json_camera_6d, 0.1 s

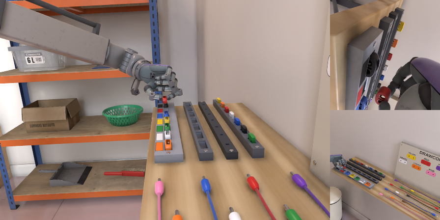R -2 -28 686, 3 62 -79, 100 -5 0, 0, tips 18 37 103, 19 60 104, 7 33 76, -8 29 69, -17 31 61. Base. Camera 212, -5 -96 -28
{"arm": {"position": [-0.002, -0.028, 0.686], "rotation": [0.040, 0.785, 0.618, 0.999, -0.048, -0.005], "gripper": 0.000, "thumb": [0.018, 0.037, 0.103], "index": [0.019, 0.060, 0.104], "middle": [0.007, 0.033, 0.076], "ring": [-0.008, 0.029, 0.069], "little": [-0.017, 0.031, 0.061]}, "base": [0.000, 0.000, 0.000]}

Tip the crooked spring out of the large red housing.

{"arm": {"position": [-0.002, -0.028, 0.686], "rotation": [0.040, 0.786, 0.617, 0.999, -0.047, -0.004], "gripper": 0.000, "thumb": [0.018, 0.038, 0.102], "index": [0.019, 0.057, 0.103], "middle": [0.007, 0.033, 0.077], "ring": [-0.009, 0.030, 0.068], "little": [-0.017, 0.031, 0.063]}, "base": [0.000, 0.000, 0.000]}
